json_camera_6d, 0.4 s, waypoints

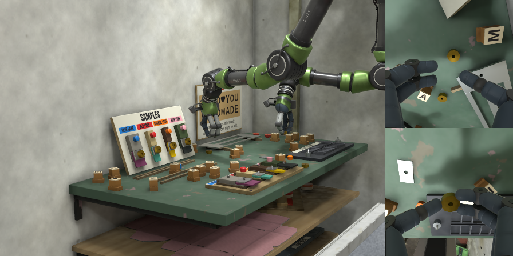R 349 24 2103, 1 99 16, 49 -14 86, 17, tips 0 -17 128, 12 17 130, -12 17 130. L 69 36 2135, 5 99 11, -37 -8 93, 29, tips 0 23 130, 12 -23 131, -12 -23 131. Base. Camera 435, -1 -99 -16
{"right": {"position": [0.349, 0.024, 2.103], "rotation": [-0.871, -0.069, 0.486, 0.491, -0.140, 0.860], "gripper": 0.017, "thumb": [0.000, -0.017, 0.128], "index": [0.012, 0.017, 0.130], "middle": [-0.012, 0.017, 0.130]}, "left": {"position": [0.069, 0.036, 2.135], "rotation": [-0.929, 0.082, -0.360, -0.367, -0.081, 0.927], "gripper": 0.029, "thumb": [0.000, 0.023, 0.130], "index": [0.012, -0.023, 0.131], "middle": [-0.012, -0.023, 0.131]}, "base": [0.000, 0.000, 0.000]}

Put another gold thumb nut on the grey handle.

{"right": {"position": [0.349, 0.023, 2.103], "rotation": [-0.871, -0.069, 0.486, 0.491, -0.140, 0.860], "gripper": 0.002, "thumb": [0.000, -0.013, 0.127], "index": [0.012, 0.012, 0.128], "middle": [-0.012, 0.013, 0.128]}, "left": {"position": [0.065, 0.054, 2.146], "rotation": [-0.865, 0.094, -0.493, -0.500, -0.072, 0.863], "gripper": 0.029, "thumb": [0.000, 0.023, 0.130], "index": [0.012, -0.024, 0.131], "middle": [-0.012, -0.024, 0.131]}, "base": [0.000, 0.001, 0.000]}
